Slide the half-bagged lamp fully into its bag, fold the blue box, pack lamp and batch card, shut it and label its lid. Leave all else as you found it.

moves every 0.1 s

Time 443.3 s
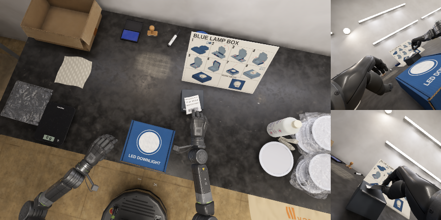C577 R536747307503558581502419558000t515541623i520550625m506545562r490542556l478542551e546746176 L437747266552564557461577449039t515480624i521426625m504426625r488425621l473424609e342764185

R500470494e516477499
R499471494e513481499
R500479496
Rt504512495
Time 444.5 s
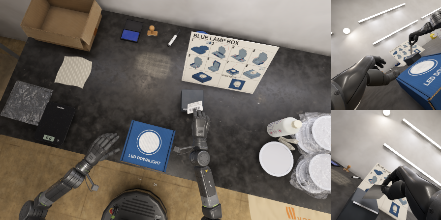C577 R536737305503559581502419558000t516541623i520550625m506545562r490543556l478542550e551738176 L437747267552564557461576449048t562450613i523385619m504389627r486405623l470414608e342764186

Rt505512495 Lt496447460i503476483m500464482r497457481l491463477
Lt485468476i501492493m500484488l495479486
Rt505511495i500485493 Lt488487492i501494493m501491491r499490492l498492493
Ri500486493 Lt494496498m501493492r499492492l499497497
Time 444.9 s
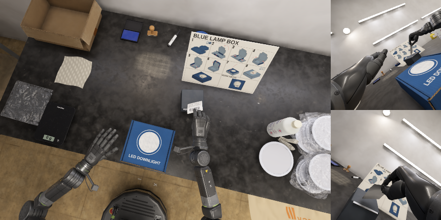C577 R536737305503559581502419558000t516541623i520550625m506545562r490543556l478542550e551738176 L437747267552564557461577449027t559398574i527360601m504352608r483361604l461380588e342764186

R497495491500503501500t505512495 L501499501499503502500t496499501i500497496
R493487477502507505500t505512495 L501498505498508506500t498499500m500498498
R485485467503509507500 L499497509497512510500t498499501
R475490466503509507500 L498497510496514512500t500500499
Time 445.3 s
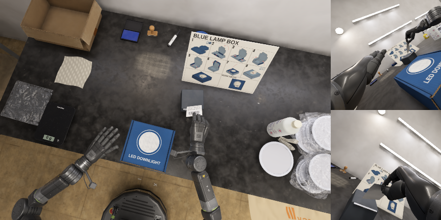C577 R534734298506557582511418556000t516540622i519550625m506545562r490543556l478542550e553743172 L437747268552569550451572451030t556396575i527357597m505346602r482356598l460377585e338754191

R466496470502509506500 L498498510495514512500
R462500473502508505500e486522498 L498499510495513511500
R460502475502507505500t506513496e483520501 L498500509496513511500
R460502474502507505500 L500501507496513511500
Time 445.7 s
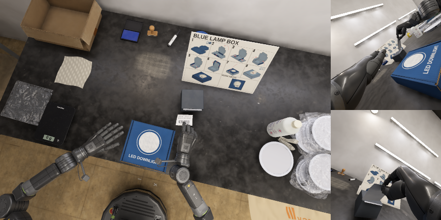C577 R520733287511555583523418552000t516540622i519550625m506545562r490543556l478542550e548752170 L436748272547580537432560457030t556397574i527357597m505347602r482355598l460377585e334736200

R460502474502507505500 L501503506496514511500t499499500
R462502474502507505500 L502505504496514511500
R462502474502507505500 L503506503496514512500
R461502474502507505500e472516506 L503508502496514512500
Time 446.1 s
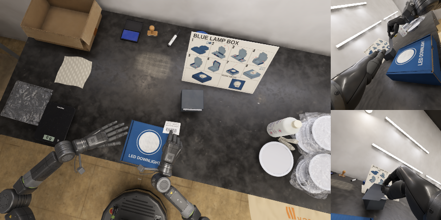C577 R505734277515554583534419547000t517541623i519550625m506545562r490543556l478542550e538761171 L436750274540589524417546468029t555396574i527357597m505347602r482355597l460377585e340733206

R461502474502507505500 L503509502496514512500
R461502474502507505500 L503510503496514511500
R463503476502506505500 L504509503496513511500
R466504477501506504500 L504509502496513512500
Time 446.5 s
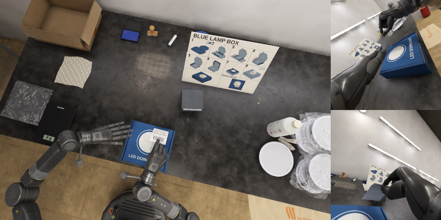C577 R490735267518553583543420542000t517541623i519550625m506545562r490543556l478542550e526767173 L437755275529595512406531483029t555396574i527357597m505347602r482355597l460377585e349731213

R474506482501505503500e476508503 L504509502496513512500
R484508488 L503510502496513512500
R494508495 L503508502497510509500
R499504498 L502503500498506505500
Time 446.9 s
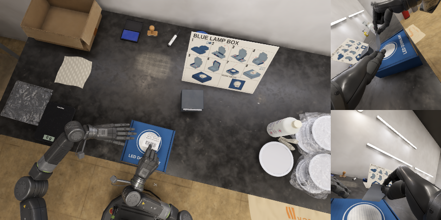C577 R482739262521553582547421539000t517541623i519550625m506545562r490543556l478542550e519770173 L437759276516599502401516499029t555396574i527357597m505347602r482355597l460377585e359729219

hold
hold
L500498499
R501499499
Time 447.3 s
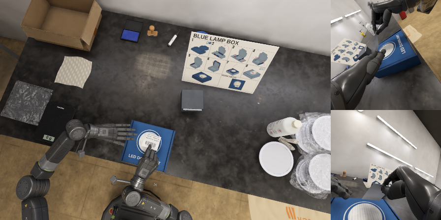C577 R482739262521553582547421539000t517541623i519550625m506545562r490543556l478542550e519770173 L437759276514599501401514501029t555396574i527357597m505347602r482355597l460377585e360728219

hold
hold
R501500499
Rt507513495
hold
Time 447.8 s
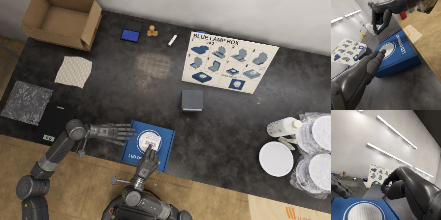C577 R482739262521553582547421539000t517541623i519550625m506545562r490543556l478542550e519770173 L437759276514599501401514500029t555396574i527357597m505347602r482355597l460377585e360728219

hold
R502502499500499500500
R502506499500498499500
R502509500500497498500 L501499499
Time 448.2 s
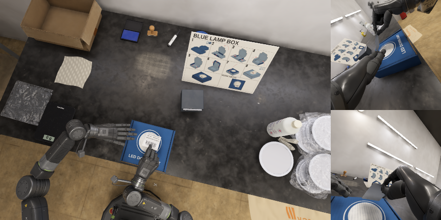C577 R482740262520553582546421540000t517541623i519550625m506545562r490543556l478542550e520770172 L437759276514599501401514500029t555396574i527357597m505347602r482355597l460377585e360728219

R502509500499497497500
R502509500499497497500
R501509499499498497500
R500509495501498498500
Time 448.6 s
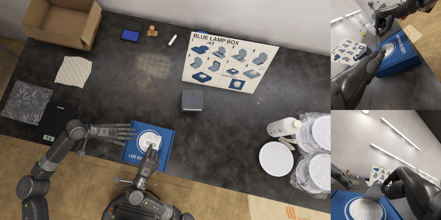C577 R483744262519553583541419542000t517541623i519550625m506545562r490543556l478542550e523771169 L438759276514599501401514500029t555396574i527357597m505347602r482355597l460377585e360728219

R499508491
R499509489502500500500
R498509489
R498510490502500500500e503504493
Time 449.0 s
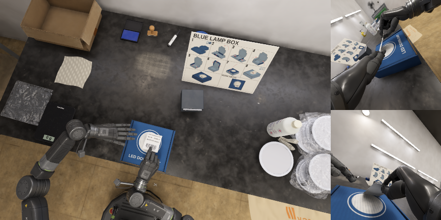C577 R482748259519551584540418541000t517541623i519550625m506545562r490543556l478542550e524774166 L438759276514599501401514500029t555396574i527357597m505347602r482355597l460377585e360728219

R498510490
R499511491502500499500
R499511492
R499512493
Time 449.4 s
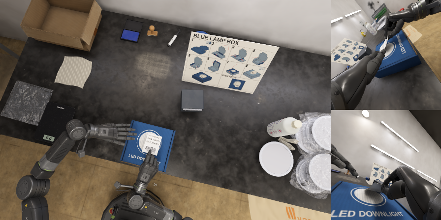C577 R481753256519549585540417539000t517541623i519550625m506545562r490543556l478542550e525775163 L438759276514599501401514500029t555396574i527357597m505347602r482355597l460377585e360728219

R499512493501500500500
R499512494
R499512495
R500507497
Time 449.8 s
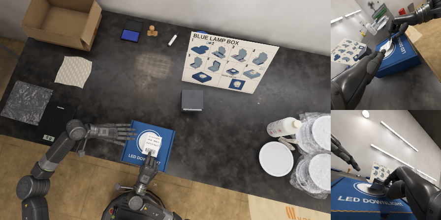C577 R481758254519549585540417538000t517541623i519550625m506545562r490543556l478542550e525777160 L438759276514599501401514500029t555396574i527357597m505347602r482355597l460377585e360728219

hold
hold
hold
hold
hold
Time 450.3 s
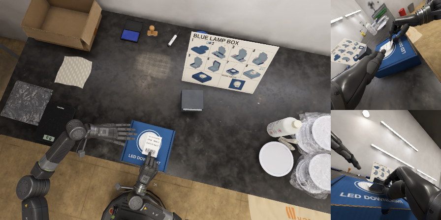C577 R481759254519549585540417539000t517541623i519550625m506545562r490543556l478542550e525778159 L438759276514599501401514500029t555396574i527357597m505347602r482355597l460377585e360728219

R500498498
hold
hold
hold
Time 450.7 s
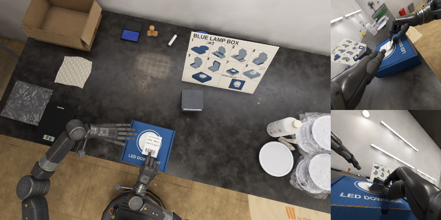C577 R481759254519549585540417539000t517541623i519551625m506545562r490543556l478542550e525778159 L438759276514599501401514500029t555396574i527357597m505347602r482355597l460377585e360728219

L512500498501501500500
L523501497501503500500
L531503496500505500500e524498508
L531503497500505500500
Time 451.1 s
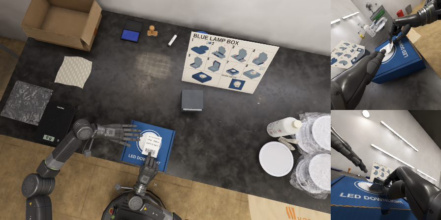C577 R481759254519549585540417539000t517541623i519551625m506545562r490543556l478542550e525778159 L446761276514599501401514505029t555396574i527357597m505347602r482355597l460377585e365728221

L530503497500504500500
L529503497500504500500
L527507496500503500500
L524512496501503500500
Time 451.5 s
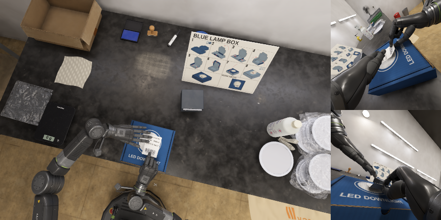C577 R481759254519549585540417539000t517541623i519551625m506545562r490543556l478542550e525778159 L457763275514599500401514509029t555396574i527357597m505347602r482355597l460377585e375728223

L517517496
L510516497
L504514498
L502510498
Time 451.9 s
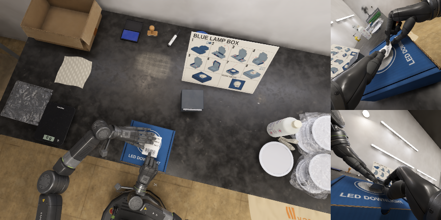C577 R481759254519549585540417539000t517541623i519551625m506545562r490543556l478542550e525778159 L461770274514599500402514511029t555396574i527357597m505347602r482355597l460377585e379732223

L501505498
hold
L500499499
hold
hold
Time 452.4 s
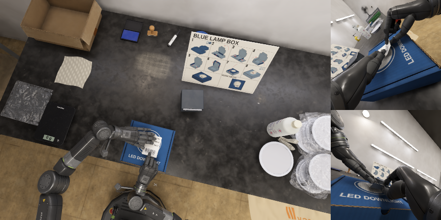C577 R481759254519549585540417539000t517541623i519551625m506545562r490543556l478542550e525778159 L461771274514599501402514511029t555396574i527357597m505347602r482355597l460377585e379733223

L500501499
L500504499
L500504499
hold
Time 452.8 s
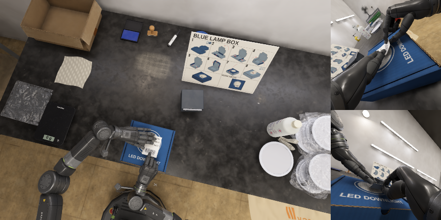C577 R481759254519549585540417539000t517541623i519551625m506545562r490543556l478542550e525778159 L461772274515599501402515511030t555396574i527357597m505345600r482355597l460377585e379733223

hold
R501498500t505510496i501488495 Lm500502502
R501497500t502503499i500496499 Lm500503503
R502496500t500499500i500501500
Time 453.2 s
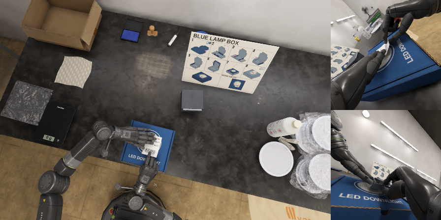C577 R481758254519549585540417539000t518541623i520551625m506545562r490543556l478542550e525777159 L461772274515599501402515511030t555396574i527357597m505345600r482355597l460377585e379733223

R501496499i499501500 Lm499503504
R501496498t500498500i500502499
R501496496t500498500i500502500 Lm499504504
R500496494t499493500i499508500m500500502r500499501l500499501 Lm499504504
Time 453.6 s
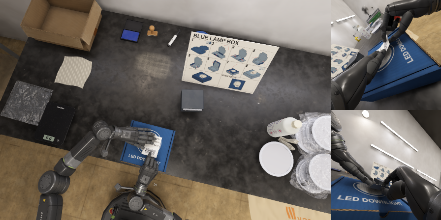C577 R481757253519549585540417539000t518538623i519553625m506545562r490543556l478542550e525777159 L461772274515599501402515511030t555396574i526356596m504345601r482355597l460377585e379733223

R500496492t498489501i497510501m500499506r500497503l501497503 Lm499504504
R498497489t497489500i497509500m500498507r500498506l500499504e503501499 Lm499504505
R497498486t497491500i497505500m500499507l501498504
R496498484m500500505r500500503l501500505
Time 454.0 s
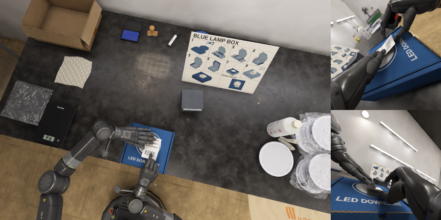C577 R481757250519549585540417538012t515526624i516563625m506543570r490540561l478540554e526778159 L461772274515599500402515511030t555396574i526357597m506345600r482355597l460377585e379734223

R496498483i499501500r500500502 Lm497505506
R497498487m500500502r500500502l500500503
Rt499501500m500500502r500500502 Lm497505506
Rt499502500r500500502l500500502 Lm496505505
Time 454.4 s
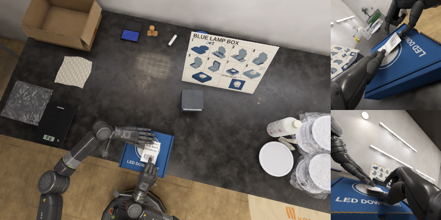C577 R480757246519548585540417538015t514523624i516564625m506543573r490540564l478539558e526779157 L461772274516599501402515511029t555396574i526357597m506346601r482355597l460377585e379734223

Rt500503500r500500502
Rt500503500r500500502
Rt500503500 Lm496505505
hold
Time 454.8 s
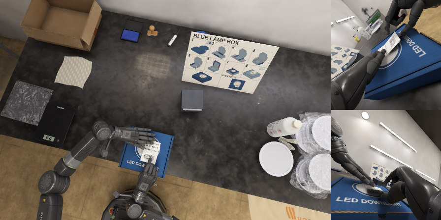C577 R480756246519549585540417538012t515526624i515564625m506543574r490540566l479539560e526779157 L461772274516599501402515512029t555396574i526357597m505346601r482355597l460377585e379734223

Rt500502500 Lm495505506
hold
L500496500
L500490500
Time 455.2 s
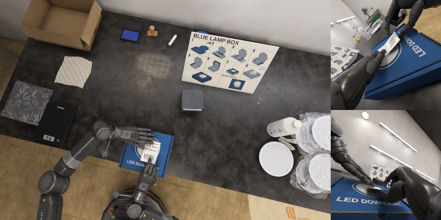C577 R480756246519549585540417539011t515528624i515564625m506543574r490540566l479539560e526779157 L461771274516599500402515512029t555396574i526357597m504347602r482355597l460377585e379734223

L497488493m496504504e492492501
R500499499 L494491481m499504504e480496498
L491495471m502498497
L490497468m504496496
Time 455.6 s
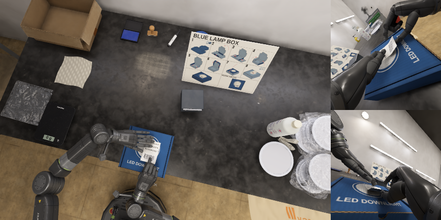C577 R480757246519549585540417539011t515528624i515564625m506543574r490540566l479539560e525779157 L459768268514599501402514511027t555396574i526357597m501351607r482355597l460377585e372732222

L492501475m503495495
L496508486
L499511495
L500508498
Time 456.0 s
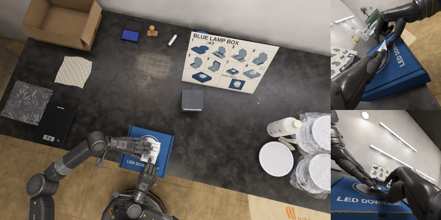C577 R479757246519549585540417539011t515528624i515564625m506543574r490540566l479539560e526779157 L457771262514599501402514511029t555396574i527357597m504346602r482355597l460377585e366735220

L500505499m500501500
L500505499m500501501
L500504499
Rt500501500
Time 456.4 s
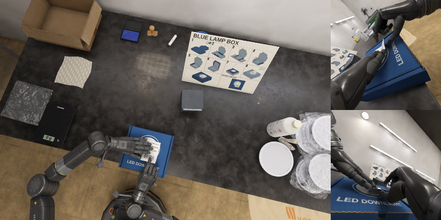C577 R479756246519549585540417538011t515528624i515564625m506543574r490540566l479539560e526779157 L457772262516599501402515511031t555396574i527356596m504344599r482355597l460377585e366736219

Lm501503503
Li500501502
Lm501504504
hold
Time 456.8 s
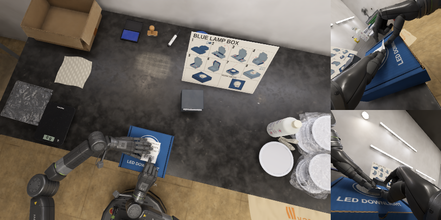C577 R479757246519549585540417539010t515529624i515564625m506543574r490540566l479539560e525779157 L457772262516599501402516511030t555396574i527356596m504345599r482355597l460377585e366736219

R500499497 Li501500500m500503504
R499499495 Li500501501m500503504
R499499492 Lr500500501
R498499491 Li500501500m500505506
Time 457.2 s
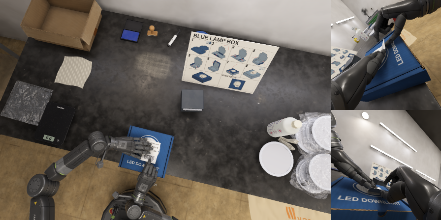C577 R479757244519549585540417539010t515529624i515564625m506543574r490540566l479539560e525780156 L457772262516599501402516511030t555396574i527356596m504345599r482355597l460377585e366736219

R498498490
R498498490 Li500502502m500506507r499500500
R499498493 L500502499
Lm500506507
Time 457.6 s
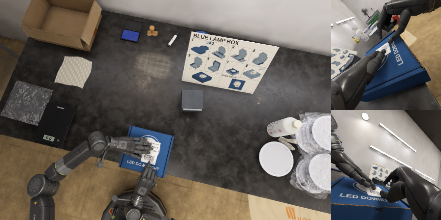C577 R478756241519549585540417539010t515529624i515564625m506543574r490540566l479539560e525780154 L457772262516599501402516511030t555396574i527357597m504345600r482354597l460377585e366736219

R500499499 Lm501506507r500499498
Li500501501m501507507
hold
Lm500507507r501499499
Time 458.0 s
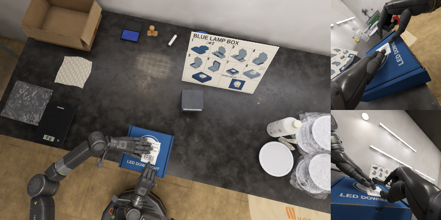C577 R478756241519549585540417539010t515529624i515564625m506543574r490540566l479539560e525780154 L457772262516599501402516511029t555396574i527357597m504346601r482355598l460377585e366736219

R504496499t500497500i499504500 L500500499
R519484497499497499500t500491500i499510500e522491499 L500493499m500507508
R535473495498494498500t500486500i499515500e541482496 L499486496r500498497
R543472495495489496500t500483500i500517500e557473489 L497487485i500499500
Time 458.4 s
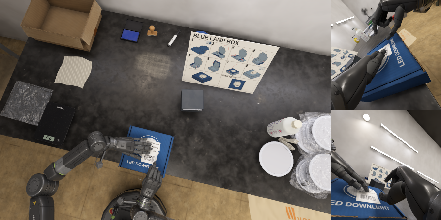C577 R487750240516550585536417542026t515519625i515576625m506543574r490540566l479539560e533777154 L457769261515599500402515511026t555396574i527358598m504352608r483354597l460377585e366735220

R540480495493485495500t500482500i500518500e561467481 L495493472i500499499m500501502
R535486496492483494500t500481500i500518500e562461477 L492498465m500496495
R532489496492482494500t500483500i500516500e560454473 L492500467i500499498m500495494r499498498
R532491497492482494500t501484499i501512499e555449470 L495505478i500498497m500495494
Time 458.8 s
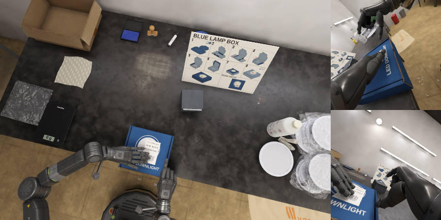C577 R499746239503557582520419556056t515499625i515596626m506543574r490540566l479539560e557763146 L454769250514599501402514511026t555396574i527359600m504350607r483355598l460377585e358735216

R532491497492482494500t501489498i501510498e550444466 L498509490i500498497m500496496r499498497
R532491498492482494500 L499510497i500498497m500497496r500499499
R532490498492482494500 L499507499m500498497r500501501
R531491498491482494500t500499500 L499505499m500499498
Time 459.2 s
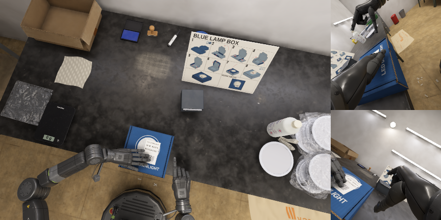C577 R512742238488567573495426567072t515488623i515606624m506543574r490540566l479539560e574741133 L454772247515599501402515511029t555396574i526358599m504345600r482354596l460377585e356736215

R530491497491483495500 L500504500m500501500
R526491498493485496500 L501503502m500502502
R522492498494487497500 L501502505i501499497
R518494499495489497500 L501502507i500498497
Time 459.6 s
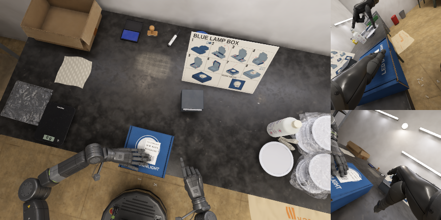C577 R522740237479575562477434571072t515488623i515606624m506543574r490540566l479539560e579723124 L454773248516599500402516511029t555396574i528358598m505345600r482355597l460377585e357737215

R513495499497493498500 L502502510i499498496
R505497499 L502501512i498499496m499502503
L502501513r500501501
L502501513i499501499m498503504r500501500
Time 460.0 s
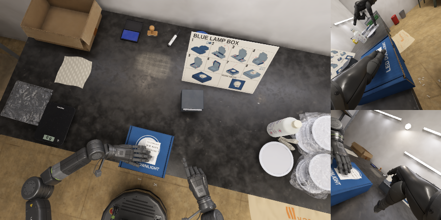C577 R525739237477576560473435572072t515488623i515606624m506543574r490540566l479539560e580718122 L456773253516599500402516511031t555396574i526356595m506344598r482354596l460377585e360737216

L502500513i499501498m497505506r500501501
L503500513i500502503
L502500513i500501503m497506507r500501502
L502501512i501500502m497506507
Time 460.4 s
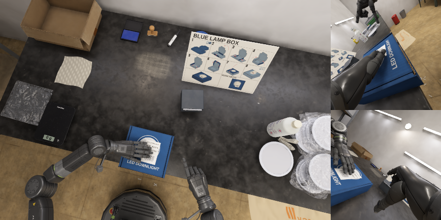C577 R525739237477576560473436572072t515488623i515606624m506543574r490540566l479539560e580718123 L457773258516599500402516511030t555396574i527357597m506345600r483355597l460377585e364737218

L502501513m496506507e510494505
L502502513i500501502m496507507
R499499500 L502502514r499500500
L502502513i500499500m496507507
